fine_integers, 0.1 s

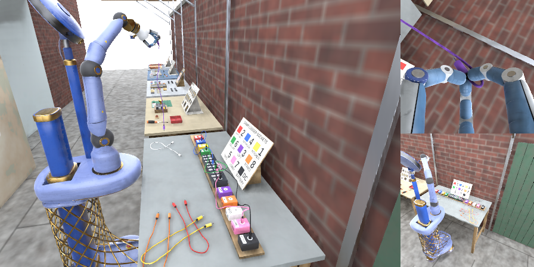R 388 349 1596, 74 54 -40, 41 11 90, 3, tips 0 -11 129, 10 4 135, -6 1 132. Base. Camera 344 -1199 1618, 17 91 -38, 98 -19 -2
38831,34924,159570,12130,19925,14088,274,0,-1100,12924,1036,382,13523,-604,57,13239,0,0,0

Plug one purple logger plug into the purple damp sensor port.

38823,34919,159580,12130,19923,14091,416,0,-287,12448,-1110,-651,11534,1290,-738,11604,-11,-6,0
